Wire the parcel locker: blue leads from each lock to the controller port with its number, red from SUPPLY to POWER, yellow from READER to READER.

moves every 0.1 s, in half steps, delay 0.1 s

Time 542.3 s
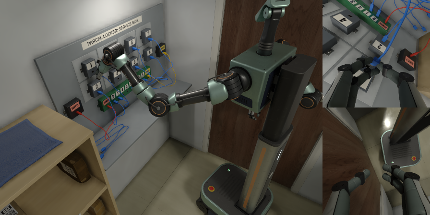C538 R647765553520597484419508442027t500477645i512522647m488521646e693696510 L405645515446572544481541411000t500510644i512485647m488501641e485660463

hold
hold
L503496499498500499500
hold
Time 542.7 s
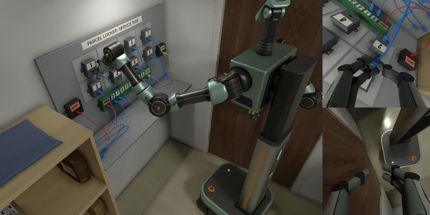C538 R647765553520597484419508442027t500477645i512522647m488521646e693696510 L405645515446572544481541411000t500510644i512485647m488501641e485660463

hold
L504498501
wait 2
L504498499
hold
L504496499
hold
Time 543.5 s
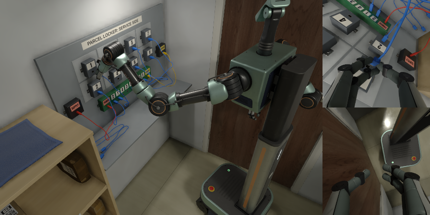C538 R647765553520597484419508442027t500477645i512522647m488521646e693696510 L405645515446572543482540410000t500510644i512485647m488501641e485660464

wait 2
L498496506497500503500
L492494512496500507500
L486492517493500508500
L487492515494498506500
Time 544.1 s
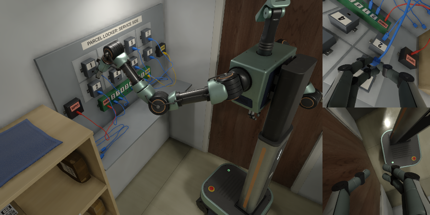C538 R647765553520597484419508442027t500477645i512522647m488521646e693696510 L403645516444572542480538409000t500510644i512485647m488501641e485660466

L490492511494498504500
L494496506
L494496504
L494498504
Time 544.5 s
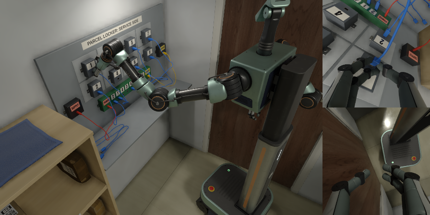C538 R647765554520597484419508442027t500477645i512522647m488521646e693696510 L401644519442572539480534408000t500510644i512485647m488501641e485658471

L494498504
L496498505
L496500505t500485493i500523489m500502499
L497500503t500482491i500526487m500505498
